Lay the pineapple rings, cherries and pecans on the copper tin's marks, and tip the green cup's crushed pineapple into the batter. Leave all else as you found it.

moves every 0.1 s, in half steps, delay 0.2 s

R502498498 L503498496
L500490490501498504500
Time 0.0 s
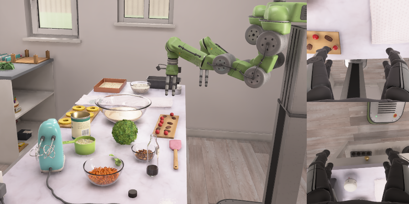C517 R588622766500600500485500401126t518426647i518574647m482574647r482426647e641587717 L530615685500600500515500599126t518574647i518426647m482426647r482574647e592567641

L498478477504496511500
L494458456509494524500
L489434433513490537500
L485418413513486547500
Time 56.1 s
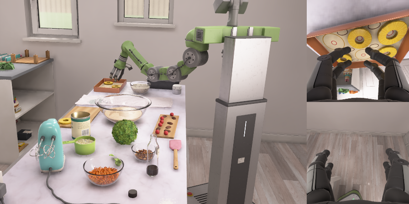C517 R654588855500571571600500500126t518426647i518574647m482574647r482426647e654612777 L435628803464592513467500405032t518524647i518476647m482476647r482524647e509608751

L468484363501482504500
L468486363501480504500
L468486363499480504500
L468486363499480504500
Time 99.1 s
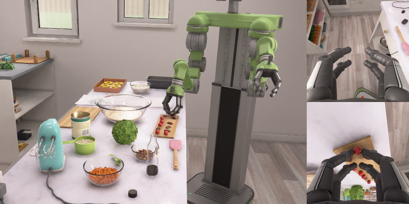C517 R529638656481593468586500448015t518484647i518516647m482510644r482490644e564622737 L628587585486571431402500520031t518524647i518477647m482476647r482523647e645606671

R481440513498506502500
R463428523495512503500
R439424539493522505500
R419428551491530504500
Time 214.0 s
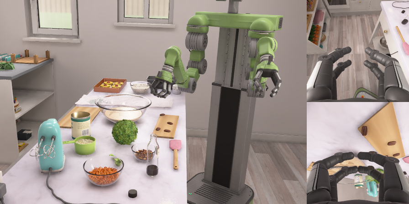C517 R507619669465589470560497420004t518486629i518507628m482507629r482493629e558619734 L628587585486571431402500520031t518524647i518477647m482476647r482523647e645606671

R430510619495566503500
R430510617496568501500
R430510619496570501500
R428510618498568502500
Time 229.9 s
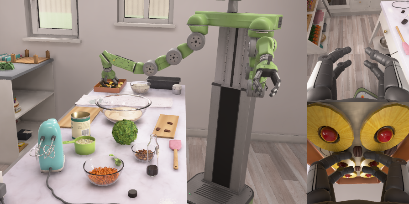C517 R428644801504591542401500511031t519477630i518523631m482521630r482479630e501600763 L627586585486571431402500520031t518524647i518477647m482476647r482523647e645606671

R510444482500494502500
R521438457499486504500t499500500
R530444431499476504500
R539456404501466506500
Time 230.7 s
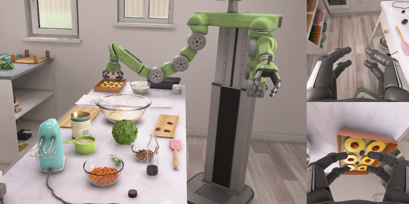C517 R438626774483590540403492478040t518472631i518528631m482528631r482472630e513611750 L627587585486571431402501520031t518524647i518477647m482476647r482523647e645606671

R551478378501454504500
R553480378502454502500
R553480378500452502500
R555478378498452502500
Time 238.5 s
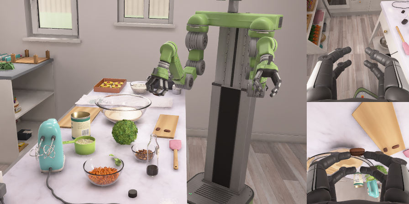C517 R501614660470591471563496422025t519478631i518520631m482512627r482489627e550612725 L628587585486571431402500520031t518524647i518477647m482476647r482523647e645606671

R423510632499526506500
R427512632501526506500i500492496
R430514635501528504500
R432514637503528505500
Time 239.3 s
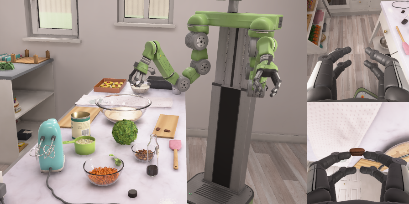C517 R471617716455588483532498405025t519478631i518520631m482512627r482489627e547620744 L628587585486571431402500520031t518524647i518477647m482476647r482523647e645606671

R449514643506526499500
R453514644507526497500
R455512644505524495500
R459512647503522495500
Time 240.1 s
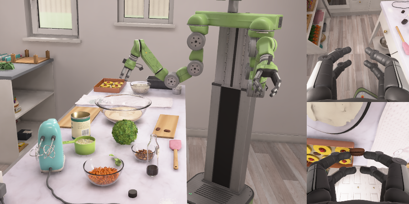C517 R452623775459591501499501400025t519478631i518520631m482512627r482489627e532616762 L627587585486571431402500520031t518524647i518477647m482476647r482523647e645606671

R464512640498510489500
R468510628498508491500
R479508598499506494500
R487504565
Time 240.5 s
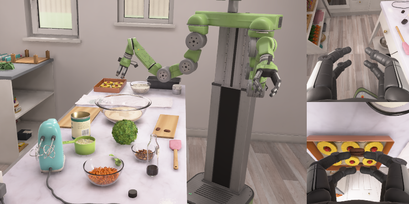C517 R444626805467594503491500400025t519478631i518520631m482512627r482489627e521608777 L627586585486571431402500520031t518524647i518477647m482476647r482523647e645606671

R496500532
R502498511500500500500
hold
hold
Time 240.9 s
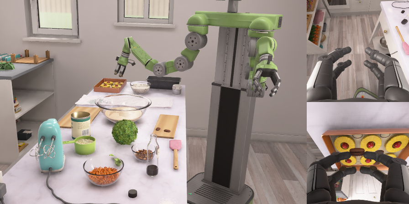C517 R441627817469595503489500401025t519478631i518520631m482512627r482489627e519605781 L627586586486571431402500520031t518524647i518477647m482476647r482523647e645606671

hold
hold
R502498498
hold
R504498499
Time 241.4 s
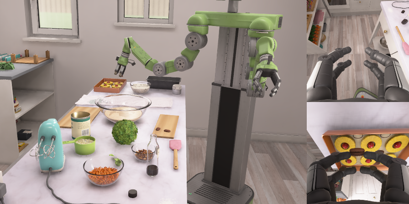C517 R441628817469595503489500401025t519478631i518520631m482512627r482489627e519605781 L627586585486571431402501520031t518524647i518477647m482476647r482523647e645606671

hold
Re516470489
R502498500e516468489
hold
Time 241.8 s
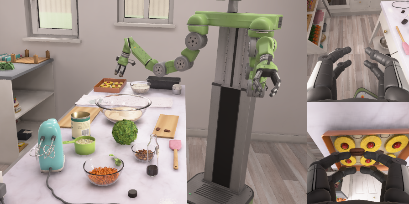C517 R441628817469595503489500401025t519478631i518520631m482512627r482489627e519605781 L627586585486571431402500520031t518524647i518477647m482476647r482523647e645606671

hold
R502506498
R504514499502500500500
R504528499
R504536499
R504542501
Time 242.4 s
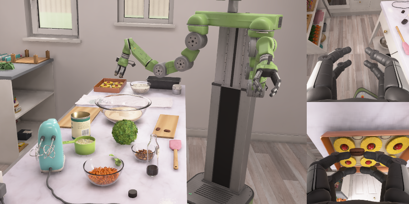C517 R442631816469595504489500401025t519478631i518520631m482512627r482489627e520607780 L627586585486571431402500520031t518524647i518477647m482476647r482523647e645606671

R504542501
R504538501
R502528500
R502516500
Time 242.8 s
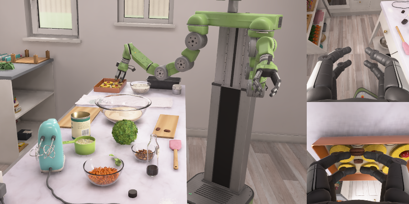C517 R442640816469595504489500401025t519478631i518520631m482512627r482489627e522611779 L627586585486571431402500520031t518524647i518477647m482476647r482523647e645606671

R502506500
R504502499
hold
hold
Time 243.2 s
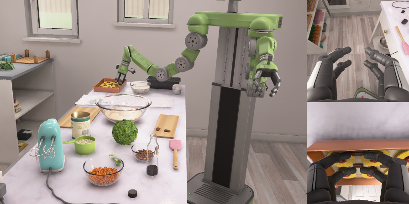C517 R442643816469595504489500401025t519478631i518520631m482512627r482489627e523613779 L627586585486571431402500520031t518524647i518477647m482476647r482523647e645606671

hold
hold
hold
R502496500
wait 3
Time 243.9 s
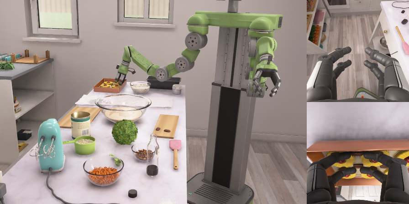C517 R442643816469595504489500401025t519478631i518520631m482512627r482489627e523612779 L627586585486571431402500520031t518524647i518477647m482476647r482523647e645606671

Rt500502499i500496498
R504500501t500499500i500499500
Ri500501500m500501500r500499500
Rt500498500i500502500m500502500r500498500
R502498500t500498500i500504500m500503500r500497500
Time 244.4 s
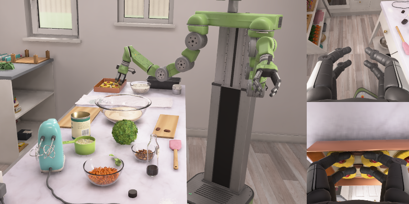C517 R442643816469595504489500401026t519477631i518519631m482512627r482488627e523613779 L627586585486571431402500520031t518524647i518477647m482476647r482523647e645606671

Rt500495500i500507500m500511502r500489502
R502490500t500494500i500508500m500514502r500486502
R502478498t500496500i500505500m500512502r500488502
R504458491500502502500r500493502
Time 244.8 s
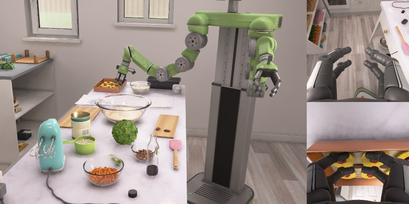C517 R442642816469595504489500401037t519473631i518526631m482520629r482480629e523612779 L627586585486571431402500520031t518524647i518477647m482476647r482523647e645606671

R506444479t500500499m500503501
R511440453501504506500m500502501r500498501
R515446423500508510500t500501500
R519458394499510514500
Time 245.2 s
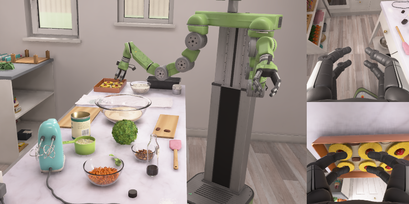C517 R443632811467594505487500401041t519471630i518528631m482527630r482473631e523611777 L627586586486571431402501520031t518524647i518477647m482476647r482523647e645606671

R523470374499510516500
R524478366497508516500
R524480366493504515500
R524480366491502515500
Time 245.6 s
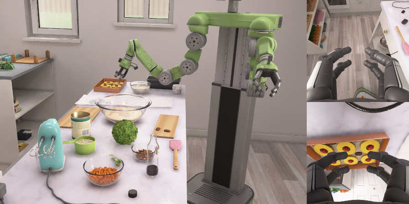C517 R446625787457590507480499402040t519472631i518528631m482528631r482472631e530618764 L627587585486571431402501520031t518524647i518477647m482476647r482523647e645606671

R526480369489500512500
R528480369488498510500
R528482367488498508500
R530482367487496506500
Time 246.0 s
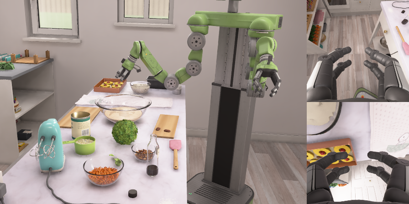C517 R451621759449586502480491402040t519472631i518528631m482528631r482472631e537622754 L627586585486571431402501520031t518524647i518477647m482476647r482523647e645606671

R532480368487494504500
R534480370487492502500
R536482370486492499500
R539480373486492497500
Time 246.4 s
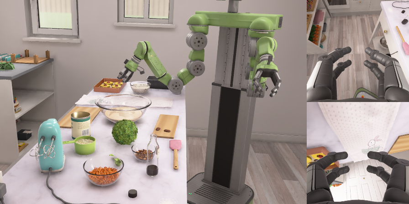C517 R457617730446584494484482403040t519472631i518528631m482528631r482472631e540622745 L627587585486571431402501520031t518524647i518477647m482476647r482523647e645606671

R541480374489492496500e504480458 Le500502500
R543480374489492492500
R547480375492494490500
R549480375492494488500
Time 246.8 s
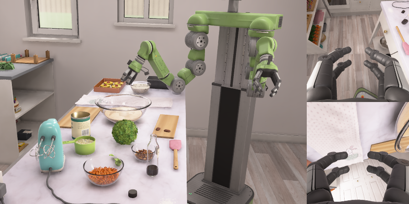C517 R465613703449585484488475404040t519472631i518528631m482528631r482472631e540619736 L627586585486571431402500520031t518524647i518477647m482476647r482523647e645606671

R551480376494494487500
R553482378497496485500
R555486378499498485500
R557492379501500484500
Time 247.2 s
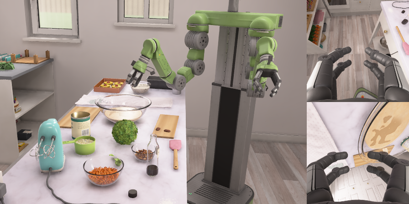C517 R475610676458589480488473404040t519472631i518528631m482528631r482472631e540611724 L628587585486571431402500520031t518524647i518477647m482476647r482523647e645606671

R559500379505502485500
R561504379507506485500
R561508379509508484500
R561512379513510484500
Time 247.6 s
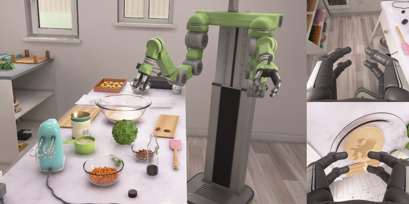C517 R487610650468593485483479404040t519472631i518528631m482528631r482472631e541601708 L628587585486571431402500520031t518524647i518477647m482476647r482523647e645606671

R560516381515512487500
R556530391514512489500
R550546404514512491500
R537568426511510494500
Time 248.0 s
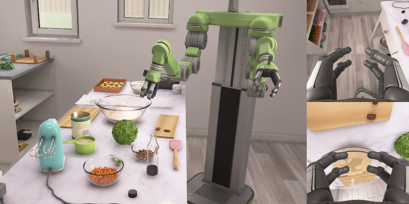C517 R500614625477597499473492404040t519472631i518528631m482528631r482472631e542589688 L628587585486571431402500520031t518524647i518477647m482476647r482523647e645606671

R525578448507508497500
R514568472502506498500
R506546489
R500526498
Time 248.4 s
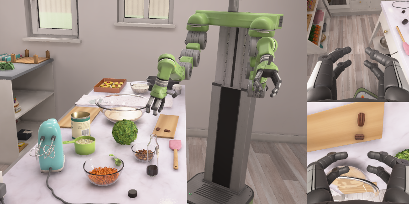C517 R506628612480598508467501406040t519472631i518528631m482528631r482472631e544585678 L628587585486571431402500520031t518524647i518477647m482476647r482523647e645606671

R498508502498500500500
R497500504
hold
hold
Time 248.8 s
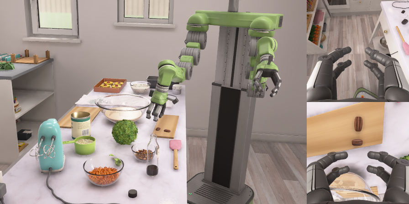C517 R506632611480598508466501406040t519472631i518528631m482528631r482472631e544585678 L628587585486571431402500520031t518524647i518477647m482476647r482523647e645606671

hold
R499498506
R498498508
hold
hold
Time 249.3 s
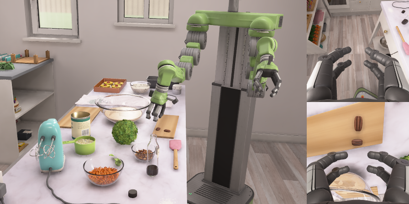C517 R506632612480598507466500406040t519472631i518528631m482528631r482472631e544586679 L628587585486571431402500520031t518524647i518477647m482476647r482523647e645606671

hold
R499486504e495502493
R499476504
R499478504
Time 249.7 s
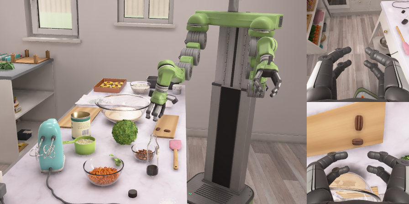C517 R506631612480598507466500406040t519472631i518528631m482528631r482472631e544587679 L628587585486571431402500520031t518524647i518477647m482476647r482523647e645606670

hold
R501518504500498500500
R501542504
R499560504
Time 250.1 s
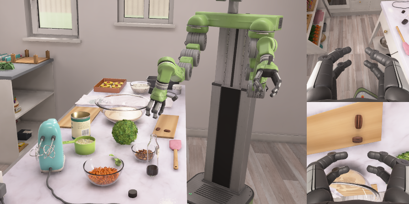C517 R506630612480598507467500406040t519472631i518528631m482528631r482472631e544587678 L628587585486571431402500520031t518524647i518477647m482476647r482523647e645606670

R499562504
R499550504
R501536504
R502520502
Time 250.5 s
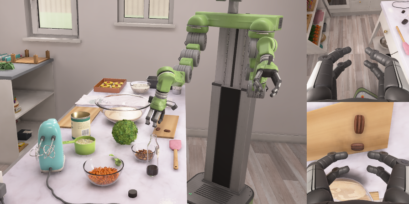C517 R506642612480598508467501406040t519472631i518528631m482528631r482472631e544591680 L628587585486571431402500520031t518524647i518477647m482476647r482523647e645606670

R501510504
hold
R499502504
hold
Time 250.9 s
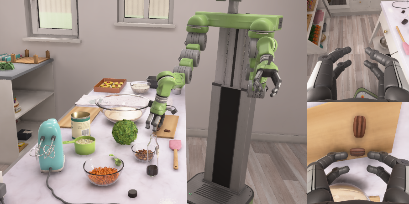C517 R506645612480598507467500406039t519472631i518528630m482528631r482472631e544592680 L628587585486571431402500520031t518524647i518477647m482476647r482523647e645606670

hold
Rt500503500i500498501m500497500r500503500
R499500504t500508500i500492501m500492500r500508500
Rt500512500i500488500m500488500r500512500
Ri500488500m500488500r500512500
Rt500501500i500496500m500496500r500504500
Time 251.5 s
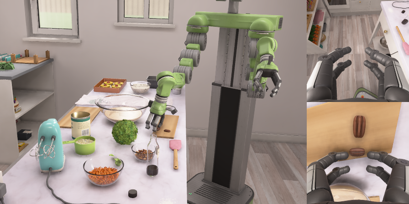C517 R506645612480598507467500406031t519477631i518524630m482524631r482476631e544591680 L628587585486571431402500520031t518524647i518477647m482476647r482523647e645607670

Rt500497498i500497498m500500499r500500499
Rt500499497i500493496m500499497r500501497
Ri500496497m500499498r500501498
Rt500505499i500494499m500496499r500504499
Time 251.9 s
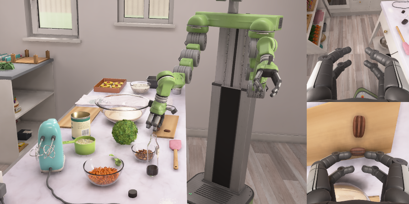C517 R506645612480598507467500406026t519478630i518520630m482517630r482483630e544591680 L628587585486571431402500520031t518524647i518477647m482476647r482523647e645607670

R501498504i500494499m500496499r500504499
Rt500506499i500493499m500496499r500504499
hold
hold
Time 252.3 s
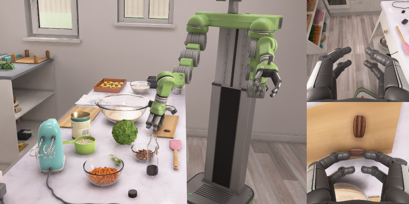C517 R506645612480598507467500406026t519478630i518520630m482513628r482487628e544591680 L628587585486571431402500520031t518524647i518477647m482476647r482523647e645606670

hold
R499496504
R499488504
R499466504i500492496
R499440506
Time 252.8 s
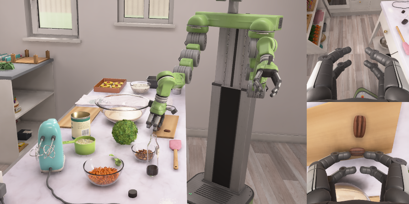C517 R506645612480598507467500406025t519479631i518520631m482511628r482489628e544591680 L628587585486571431402500520031t518524647i518477647m482476647r482523647e645607670

R494410511498498500500
R484388519498496500500
R466388538496494501500
R446406559494490501500
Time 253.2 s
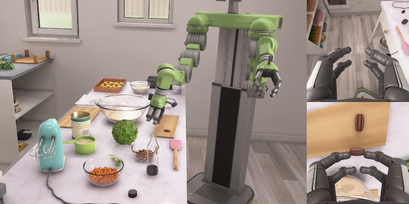C517 R505630613480598506468499405025t519479631i518520631m482511628r482489628e543588680 L628587585486571431402500520031t518524647i518477647m482476647r482523647e645606670

R422436584493488503500
R404458601493486505500
R398476612493486505500
R399482617493488505500
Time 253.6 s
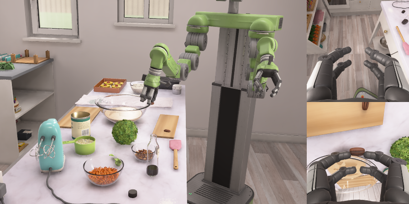C517 R492613626478598499475493403025t519478631i518520631m482511628r482489628e536589689 L628587585486571431402500520031t518524647i518477647m482476647r482523647e645606670

R405490622496492507500
R408494623498496508500
R414500626498498508500
R417502628501498506500
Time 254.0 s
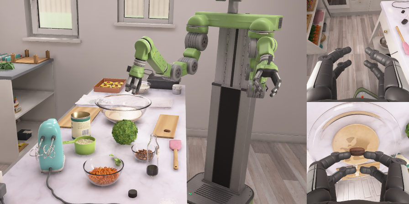C517 R471610650474596492484487402025t519478631i518520631m482511628r482489628e528594705 L628587585486571431402500520031t518524647i518477647m482476647r482523647e645606670

R425506632503500507500
R431508633
R438512637505502505500
R444516638
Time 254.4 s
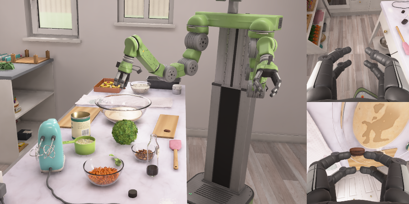C517 R454611677470595491485486402025t519478631i518520631m482511628r482489628e522599720 L628587585486571431402500520031t518524647i518477647m482476647r482523647e645606670

R452518639505502503500
R458518642506504501500
R465518644508504500500
R471516645508504500500
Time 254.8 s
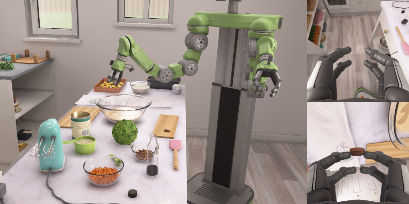C517 R443614706468595494484489402025t519478631i518520631m482511628r482489628e519603734 L627586585486571431402500520031t518524647i518477647m482476647r482523647e645606670

R479518647506502499500
R483518648507502497500
R491518649507500495500
R497520648507500495500
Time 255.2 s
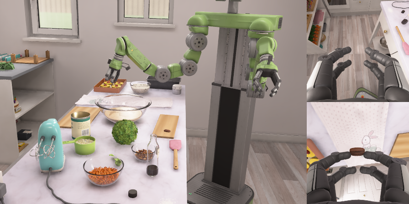C517 R437619738469595499483493402025t519478631i518520631m482511628r482489628e518605747 L627587585486571431402500520031t518524647i518477647m482476647r482523647e645606670

R503520649505498493500
R506520646504496491500
R509520640504494491500
R512522627504492493500
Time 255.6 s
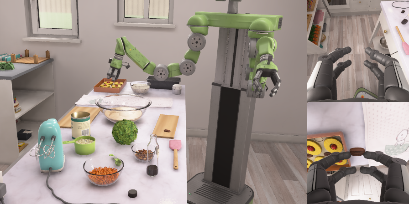C517 R437623769474596502484498401025t519478631i518520631m482511628r482489628e517604761 L627586585486571431402500520031t518524647i518477647m482476647r482523647e645606670

R512516596503494495500
R508508561501496496500
R504502529
hold
